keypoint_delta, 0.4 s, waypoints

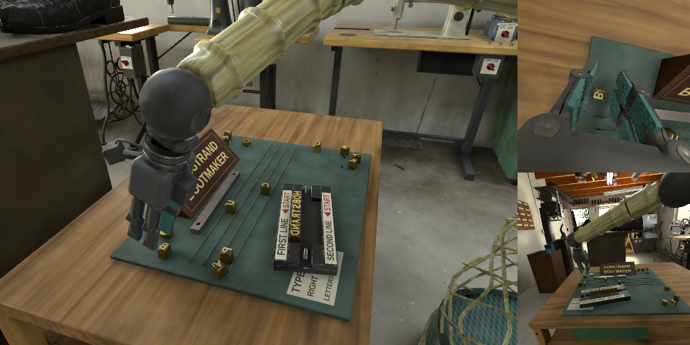R -174 364 452, -31 94 14, 40 -1 92, 29. Base. Camera 432, 0 50 86, 100 0 0

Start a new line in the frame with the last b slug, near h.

R500519499501500500500500500 B500500500
